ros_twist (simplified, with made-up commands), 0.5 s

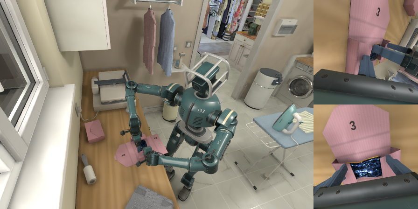R 433 -210 957, 0 7 -100, -40 -91 -6, 110. L 440 -117 954, -29 -66 -69, -29 -63 72, 0. Base. Camera 928 350 1920, -61 -50 -62, -67 74 7

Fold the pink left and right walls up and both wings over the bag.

right_twist: {linear: {x: 0.014, y: 0.019, z: -0.005}, angular: {x: 0.15, y: 0.50, z: 0.06}}
right_gripper: {position: 0.110}
left_twist: {linear: {x: 0.000, y: 0.003, z: -0.003}, angular: {x: -0.12, y: 0.05, z: 0.05}}
left_gripper: {position: 0.000}
cmd_vel: {linear: {x: 0.000, y: 0.000}, angular: {z: 0.000}}
